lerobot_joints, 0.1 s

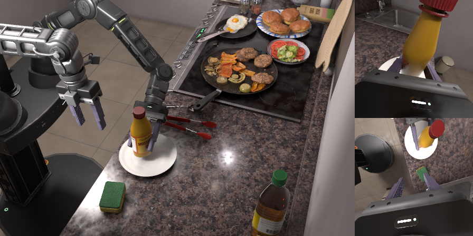R joints -14 8 0 91 -22 79 107, 501 -204 248, 13 0 -99, 99 -2 13, 62. L joints -21 50 -18 84 69 60 58, 599 -106 84, 7 -88 -48, -100 -7 0, 59. Torso joints 572. Camera 1041 -872 1065, -27 66 -70, 93 37 -1
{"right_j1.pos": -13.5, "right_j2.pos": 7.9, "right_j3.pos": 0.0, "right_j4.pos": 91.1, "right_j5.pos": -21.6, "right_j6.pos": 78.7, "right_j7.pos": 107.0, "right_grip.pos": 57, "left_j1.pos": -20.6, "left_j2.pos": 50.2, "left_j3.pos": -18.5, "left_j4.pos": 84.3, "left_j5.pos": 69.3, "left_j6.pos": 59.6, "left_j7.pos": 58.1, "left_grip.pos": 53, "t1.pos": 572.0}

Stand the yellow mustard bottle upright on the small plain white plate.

{"right_j1.pos": -13.5, "right_j2.pos": 7.9, "right_j3.pos": 0.1, "right_j4.pos": 91.2, "right_j5.pos": -21.6, "right_j6.pos": 78.7, "right_j7.pos": 107.1, "right_grip.pos": 57, "left_j1.pos": -19.1, "left_j2.pos": 51.8, "left_j3.pos": -18.6, "left_j4.pos": 82.4, "left_j5.pos": 69.3, "left_j6.pos": 60.3, "left_j7.pos": 57.9, "left_grip.pos": 49, "t1.pos": 572.1}
